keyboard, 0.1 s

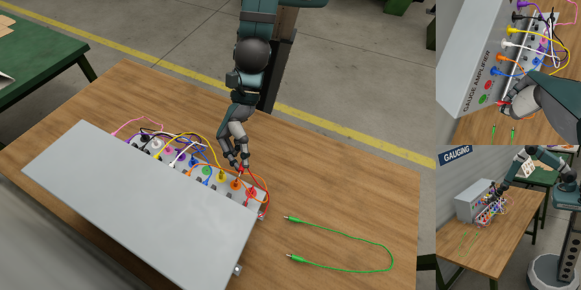R 49 421 227, 30 40 -86, -63 76 14, 1, tips 15 36 124, 16 59 126, 7 45 64. Camera 1447, -1 83 55, 100 1 0

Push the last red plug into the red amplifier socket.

> a7 f7 s7 i1 e2 l1 x1 thumb 0 -1 1 index 0 2 1
